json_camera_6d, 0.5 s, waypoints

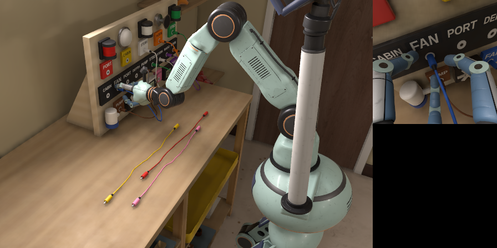R -246 -135 1452, -76 -15 63, 57 32 76, 46, tips 0 -39 149, 23 14 147, -23 14 147. Base. Camera 877, 4 -83 -56
{"arm": {"position": [-0.246, -0.135, 1.452], "rotation": [0.316, -0.936, 0.154, 0.566, 0.316, 0.762], "gripper": 0.046, "thumb": [0.000, -0.039, 0.149], "index": [0.023, 0.014, 0.147], "middle": [-0.023, 0.014, 0.147]}, "base": [0.000, 0.000, 0.000]}

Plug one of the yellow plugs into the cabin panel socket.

{"arm": {"position": [-0.161, -0.109, 1.373], "rotation": [0.232, -0.955, 0.182, 0.582, 0.287, 0.761], "gripper": 0.025, "thumb": [0.000, -0.021, 0.147], "index": [0.017, 0.010, 0.147], "middle": [-0.018, 0.010, 0.147]}, "base": [0.000, 0.000, 0.000]}
